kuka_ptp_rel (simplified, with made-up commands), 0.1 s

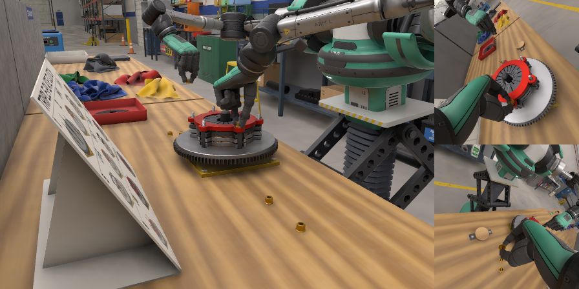R joints 89 60 -72 85 122 -107 -98, 451 -290 161, 0 1 -100, -64 76 1, 1, tips 15 35 124, 16 57 126, 7 45 63, -10 43 56, -22 42 50. L joints 118 54 -115 113 117 -44 -33, 450 83 119, 1 -1 -100, -19 98 -1, 1, tips 16 -37 124, 16 -59 126, 6 -45 63, -10 -42 56, -22 -42 50. Torso joints 227. Base. Camera 796 820 342, -35 -88 -32, -93 37 -1

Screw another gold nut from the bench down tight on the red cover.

R: GRIP(0.4)
L: PTP_REL {A1 -1.31, A2 -0.55, A3 1.36, A4 -1.50, A5 1.93, A6 -1.93, A7 -4.21}
L: GRIP(0.0)
